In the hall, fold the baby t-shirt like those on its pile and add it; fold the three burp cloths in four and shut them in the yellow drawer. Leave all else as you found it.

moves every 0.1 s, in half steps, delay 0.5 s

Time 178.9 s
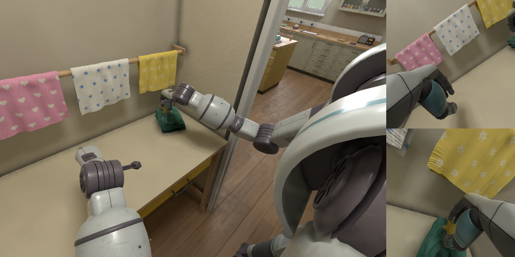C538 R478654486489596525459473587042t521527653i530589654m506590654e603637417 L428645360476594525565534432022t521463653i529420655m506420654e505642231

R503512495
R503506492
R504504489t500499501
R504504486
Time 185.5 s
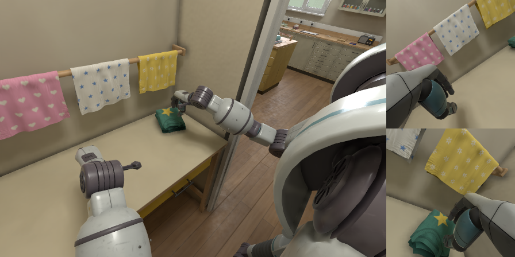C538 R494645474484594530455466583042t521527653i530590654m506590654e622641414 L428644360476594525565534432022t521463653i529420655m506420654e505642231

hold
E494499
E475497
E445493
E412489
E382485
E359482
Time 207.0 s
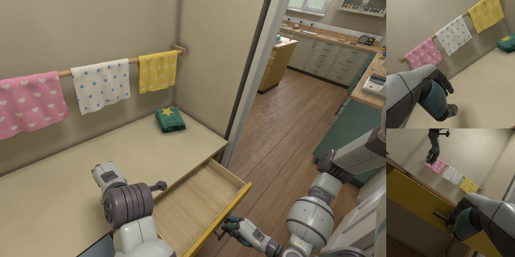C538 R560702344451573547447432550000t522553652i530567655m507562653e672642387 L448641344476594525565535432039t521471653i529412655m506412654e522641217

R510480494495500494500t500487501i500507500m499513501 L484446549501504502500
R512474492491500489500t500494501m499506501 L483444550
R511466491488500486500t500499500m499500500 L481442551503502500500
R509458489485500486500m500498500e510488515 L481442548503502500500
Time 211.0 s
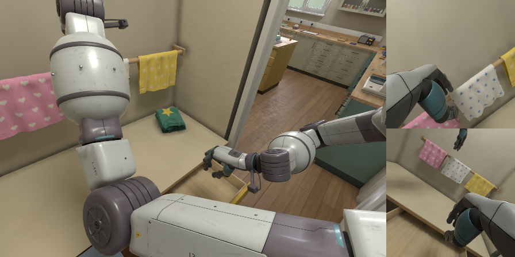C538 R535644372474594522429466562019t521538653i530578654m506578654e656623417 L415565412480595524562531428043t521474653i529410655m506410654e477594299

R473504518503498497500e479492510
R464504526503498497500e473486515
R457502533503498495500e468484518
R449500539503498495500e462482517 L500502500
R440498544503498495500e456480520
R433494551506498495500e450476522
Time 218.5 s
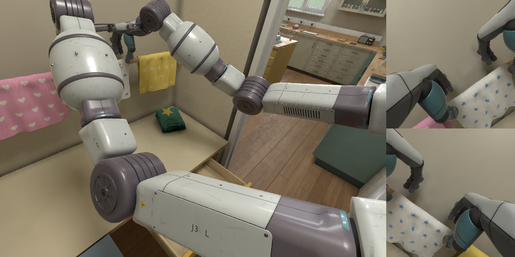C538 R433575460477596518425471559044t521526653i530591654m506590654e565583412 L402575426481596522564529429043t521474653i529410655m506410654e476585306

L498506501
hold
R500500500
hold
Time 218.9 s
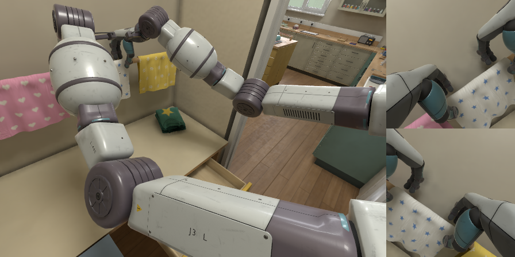C538 R432580460477596518425470559044t521526653i530591654m506590654e566584412 L401579427481596522564529429043t521474653i529410655m506410654e477586306

hold
hold
Rt500504500i500498500m500497500 Lt500496500i500504500m500503500
Rt500505500i500497500m500495500 Lt500495500i500506500m500504500
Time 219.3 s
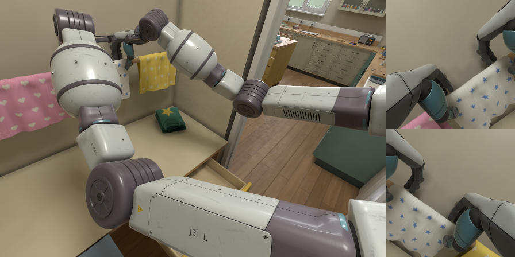C538 R432581461477596518425470559044t521525653i530591654m506590654e566585412 L400581427481596522564530429043t521474653i529410655m506410654e477586306

R500500500m500495500 Lt500495500m500504500
Rt500503500i500497500m500495500 Lt500496500i500506499m500504500
Rt500503500i500497500m500495500 Lt500497500i500506500m500504500
Rm500495500 Lt500497500m500504500
Rt500503500i500497500m500495500 Lt500497500i500505500m500504500
Rt500503500m500495500 Lt500496500i500507499m500504500
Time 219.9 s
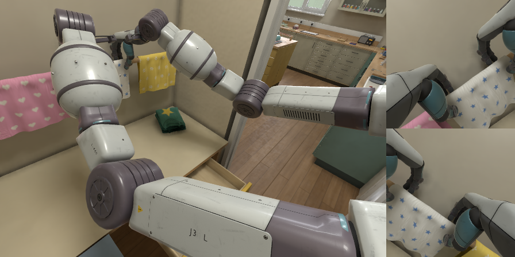C538 R432581461477596518425470559037t521530653i530588654m506586654e566585412 L400581427481596522564530429035t521469653i529415655m506413654e477586306

Rt500503500i500497500m500495500 Li500503499m500504500
Rt500503501i500497501m500494500 Lt500496500m500504500
Rt500503500m500498499 Lt500496500m500505500
Rt500505500i500496500 Lm500505500
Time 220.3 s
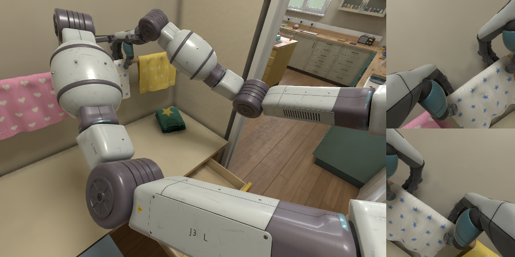C538 R432581461477596518425470559029t522533653i530585654m506580654e566585412 L400581428480595522564530429027t522466653i529418655m506418654e477586306

Rt500506500i500494500 Lt500496500i500502500m500501500
Ri500494500 Lt500495500
Rt500501499i500496499m500498499 Lt500495500
Rt500507498i500494498m500496499 L500502500t500494499
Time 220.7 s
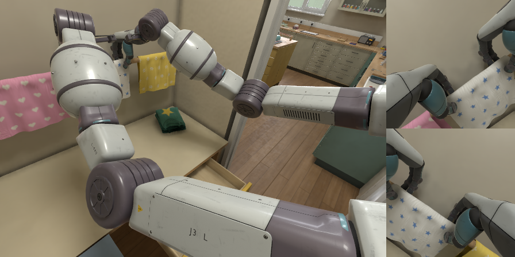C538 R432580461476595518425470559025t522535654i530581655m505578656e566584412 L400581428480595522564530429022t522462653i529419655m506421655e477586306

Rt500511497i500491497m501494498 Li500506498m500505498
Rt501515497i500489497m501493498 Lt500491497i500509498m501506498
Lt501487496i500511497m501507497
hold
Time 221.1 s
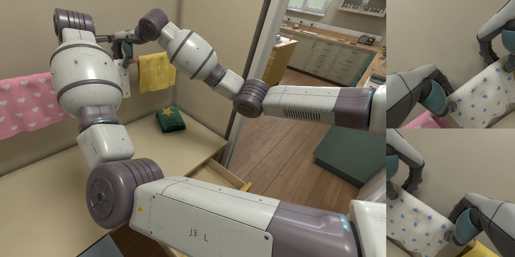C538 R432580461476595518425470559023t522536654i530580656m505579655e566585412 L401580427480595522563530429021t522461654i529418655m505420656e477586306

Lm500507498
hold
hold
hold
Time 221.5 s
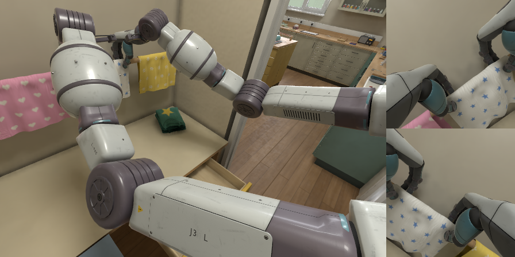C538 R432581461476595518425470559022t522537654i530580655m506579655e566585412 L400580427480596522564530429020t522460654i530418655m506420655e477586306

hold
hold
hold
hold
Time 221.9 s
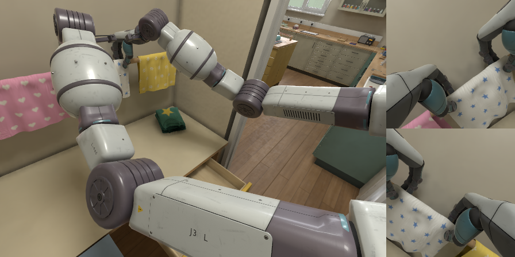C538 R432580461477596518425470559022t522537654i530580655m506579655e566585412 L400580427480595522564530429020t522460654i530419655m506420655e477586306

R500500500 L500500500
R502496499 L502496499
R502494499 L502494499
R503492497 L503492497
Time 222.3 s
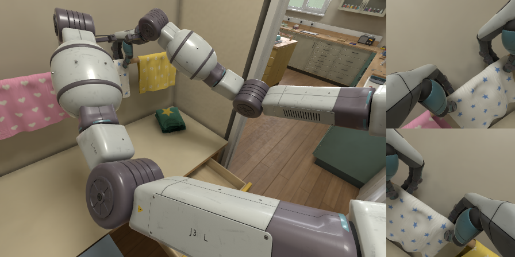C538 R432580461477596518425470559022t522537654i530580655m506579655e566585412 L400580427480595522563530429020t522460654i530419655m506420655e477586306

R503490497 L503490497
R503490497 L503492497
R503494497 L502500499
R500502500 L500504500t500496499
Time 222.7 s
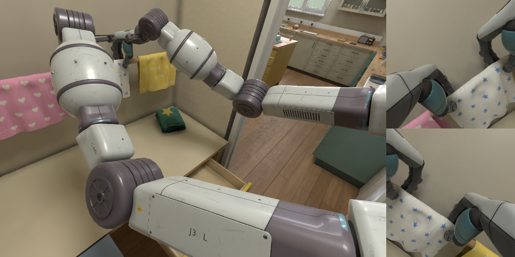C538 R432580461477596518425471559022t522537654i530579655m506579655e565585412 L400580428481596522564529429020t522460654i530419655m506421656e477586306

R498506501 L498504501
Rt500503499i500498500m500499500 L498502501
R500504503t500501499i500499500 L500500500t500497499i500504499
L499498498m500502499
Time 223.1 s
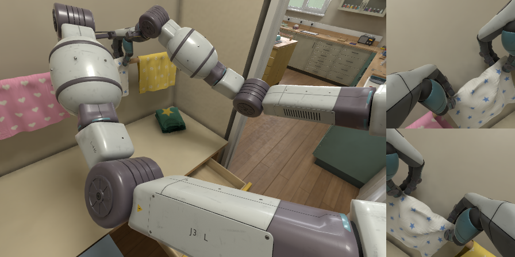C538 R433577460476595518425470559009t522544653i530574654m506574653e566584412 L401578427480595523563530429004t522451651i530426653m506425654e476585306

R498504501t500502500i500498500
R498502501t500503500m500499500 L500498500
Rt500504499i500497499 L500498500
R500502500t500506499i500496499m500498500 L500498500
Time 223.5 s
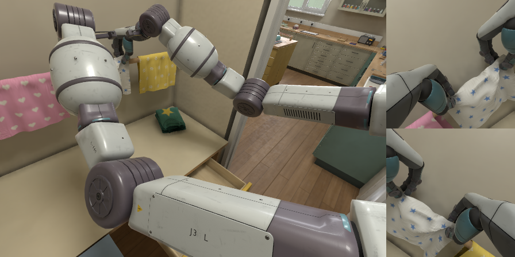C538 R433577460476595518425470559007t522546652i530573654m506573654e566584412 L401578427480595522564530429004t522450651i530426653m506426654e476585306

Rt500507498i500495499 L500498500t500497499
R498502501m500498499 Lm500501500
R498502501t500506498i500496499m500497499
hold
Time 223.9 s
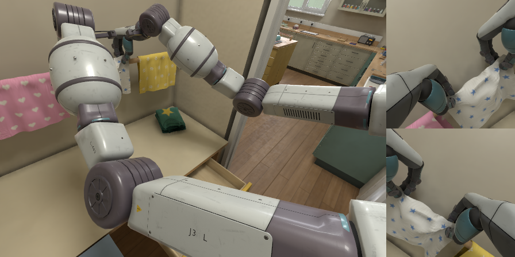C538 R433577460476595518425470559006t522546652i530572654m506573654e565584412 L401577427480595522564530429003t522450651i530427653m506427653e476585306

Lm500501500
hold
hold
hold
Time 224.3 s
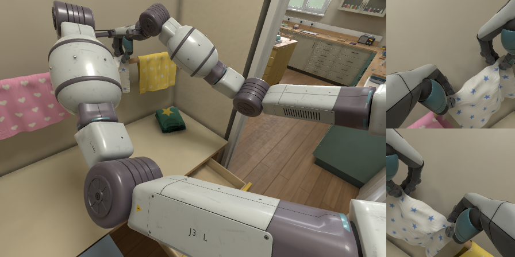C538 R433576460476596518425470559003t522548652i530570654m506571653e565583412 L401577426480595522564530429002t522450651i530428653m506427653e476585306

hold
Rt500510497i500493498m500496499 Lt500494498i500505499m500502499
R500502500t501515495i499490496m500495498 Lt502482493i500512496m500506497
Rt501516494i499489496m500494498 L500500500t504472487i500519492m501510496
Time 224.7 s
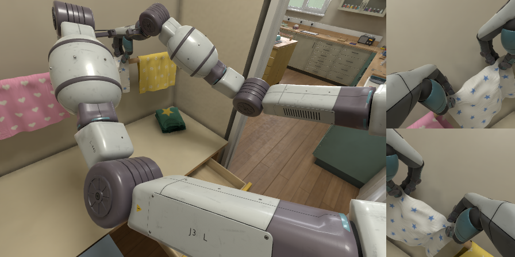C538 R433576460476596518425470559002t522548652i530570654m506571654e565583412 L401577426480595522564530429001t522450651i530428653m506427653e476585306

R501502502t501517494 Lt504472486i499520491
Ri500489496m500493498 L499500498t503472486
R501500502t502518493i500488495m500493497 Lt503472486i499521491m500508496
Rt502519493i500487495m500492497 L499498498m500509496
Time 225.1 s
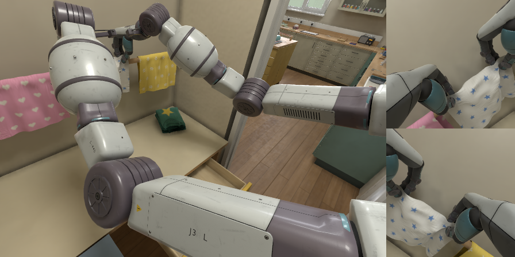C538 R433576460476595518425470559001t522549652i530570654m506571654e565583412 L401576427480595522564530429000t522449651i530428653m506429653e476585306

R501498502t502520492i500486494 L500496500t504471486
R503494500i500485494 L500492500i499522491
R504490499t502521491i499484494m501491496 L502490499
R506484498t502523491 L503484495m501509496
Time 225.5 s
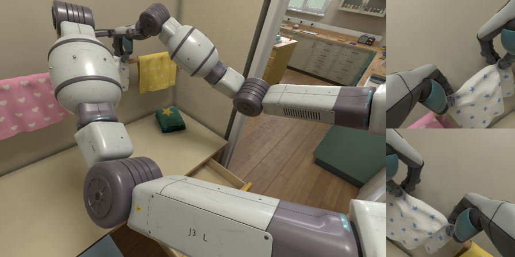C538 R433576460476595518425470559000t522550652i530570654m506571654e565583412 L401576426481596522564530429000t522448650i529428653m506430653e476585305

R505480496t502524490i499483493 L503480495
R506478495t502525489i500482492m501493497 L503478495
R506478495t503526489i500480492 L505480493
R504486499t503527488i499480492 L503488495
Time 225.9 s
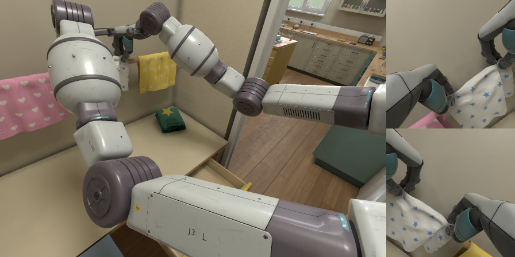C538 R433575460477596518425470559000t523550652i530570654m505568653e566583413 L401575426481596522564530429000t522448651i528428654m506431653e476584306

Rm500492497
Rt503529487i497480491m500492496
Rt503530486i497479491m500491496
Rt504531486i498478491
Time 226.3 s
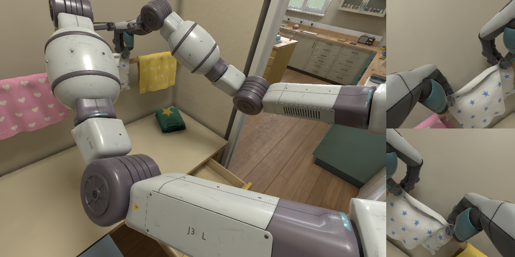C538 R435571459476595518425470559000t523551652i531569654m506567653e565582413 L402570425480595522564530429000t522448651i528428654m506431653e475583305

Rt505532485i501477490
Rt506533484i503476489m501491495
Rt505534483i499475488m501490495
Rt505533484i496477489
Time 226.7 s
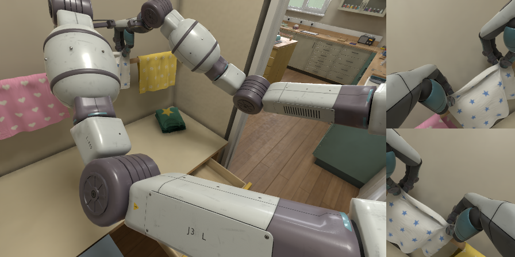C538 R435570459477596518425470559000t521551652i528569654m506566653e565581413 L402570425481596522564530429000t522448651i528428654m506431653e475582305

hold
hold
Ri502475488
L500500500
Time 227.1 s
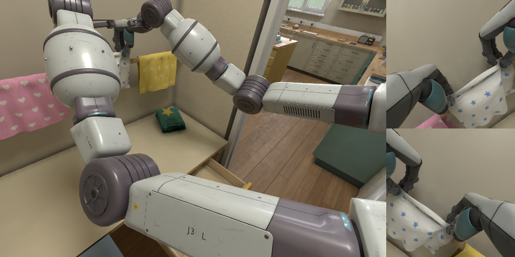C538 R435570459476596518425470559000t519552651i527569654m505565653e565581413 L402570425481596522564530429000t522448651i528428654m506431653e475582305

hold
hold
hold
hold
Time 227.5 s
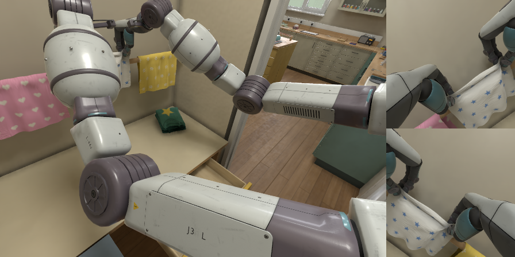C538 R435570459476596518425470559000t519552651i527569654m505566653e565581413 L402570425481596522564530429000t522448651i528428654m506431653e475582305

hold
hold
hold
hold
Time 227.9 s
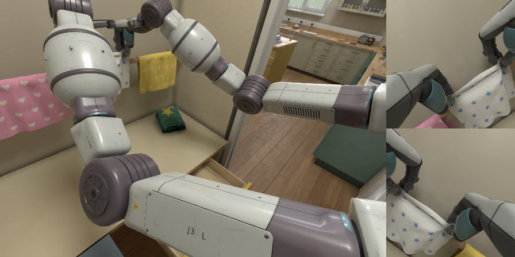C538 R435570459477596518425470559000t520552652i529569654m505566653e565581413 L402570425481596522564530429000t522448651i528428654m506431653e475582305

hold
hold
hold
hold
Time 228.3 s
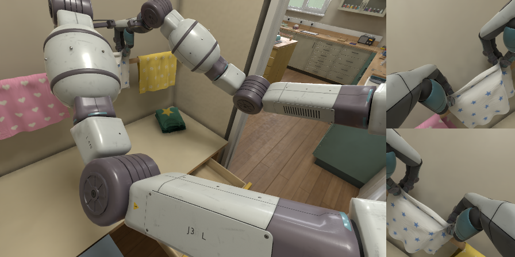C538 R435570459477596518425470559000t520552652i529569654m505566653e565581413 L402570425481596522564530429000t522448651i528428654m506431653e475582305

hold
hold
hold
hold
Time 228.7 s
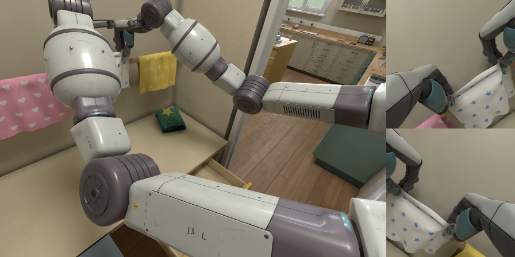C538 R435570459477596518425470559000t520552652i529569654m505566653e565581413 L402570425481596522564530429000t522448651i528428654m506431653e475582305

hold
hold
hold
hold
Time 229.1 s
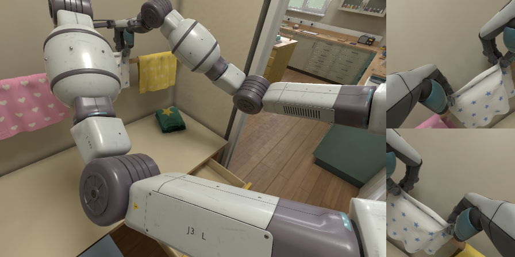C538 R435570459477596518425470559000t520552652i529569654m505566653e565581413 L402570425481596522564530429000t522448651i528428654m506431653e475582305

hold
R503494497 L503494497
R506488495 L505488496
R508482493 L508482493
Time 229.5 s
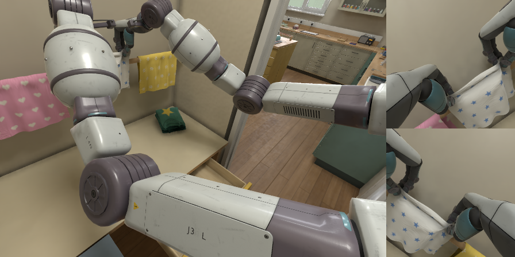C538 R435570459477596518425470559000t520552652i529569654m505566653e565581413 L402570425481596522564530429000t522448651i528428654m506431653e475582305

R509480492501500502500 L511480491501500502500
R513476491 L514476488
R516474488501500502500e516492521 L516474488501500502500
R519470486503500503500e526484533 L519470486503500503500
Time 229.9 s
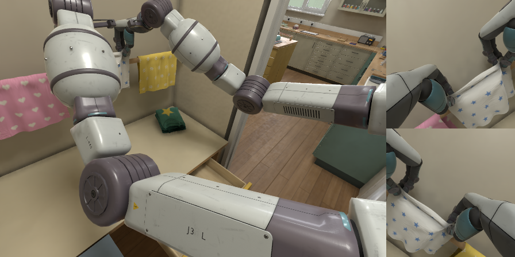C538 R435569459476596518425470559000t520552652i529569654m505566653e565581413 L403569424481595522564530429000t522448651i528428654m506431653e475582305

R524472485503500503500e527490527 L522472483503500503500
R527474479503500503500e525494523 L528474481503500503500
R530478476e526502520 L530478476503500503500
R534484473503500503500e526514514 L533486471503500503500
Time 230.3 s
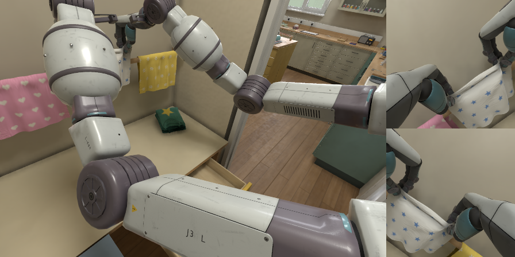C538 R438564456475595519425469558000t520552652i529569654m505566653e567581415 L405564422479595523563531429000t522448651i528428654m506431653e474582304

R539490469501500504500e528524510 L539490469504500502500
R543490465501500504500 L546488465504500502500
R551490464503500503500 L552490462504500505500
R555494463504500505500 L554496461504500505500
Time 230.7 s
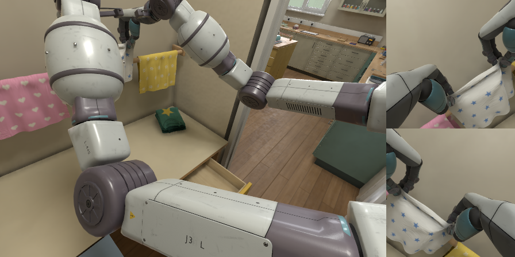C538 R443558452473594522426466558000t520552652i529569654m505566653e573579421 L411558418477594526562535430000t522448651i528428654m506431653e474585301

R555496463504500505500 L554500461503500503500
R553504464 L554504461501500502500
R552512462501500502500 L553512464501500502500
R553524464501500502500 L553524464501500502500
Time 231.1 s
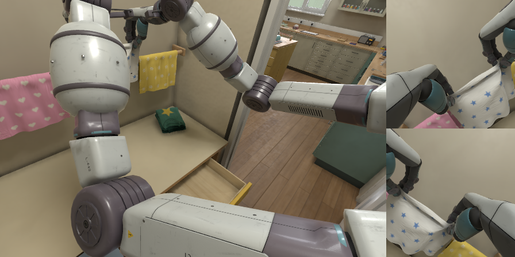C538 R452556445470592523427462557000t520552652i529569654m505566653e579585423 L420556411474592529562539431000t522448651i528428654m506431653e474592295

R552532465501500502500 L553532467501500502500
R544536475i499475489e542534503 L544536475
R534540484500500500500e540530503 L534540484500500500500e513532470
R523546493 L523546493
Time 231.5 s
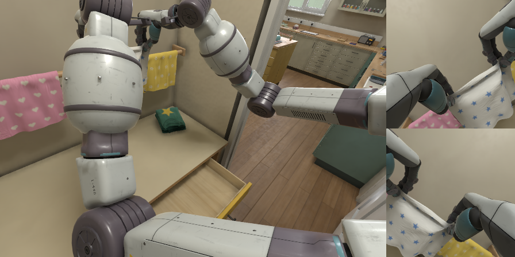C538 R464556437467591526429458556000t520552652i529569654m505566653e587592424 L431556403472591531561542432000t522448651i528428654m506431653e476599288

R516554500 L514554498
R510558502499500496500m501489495 L511558504497500497500
R508562503 L511564504
R510566505497500497500 L511566504497500497500
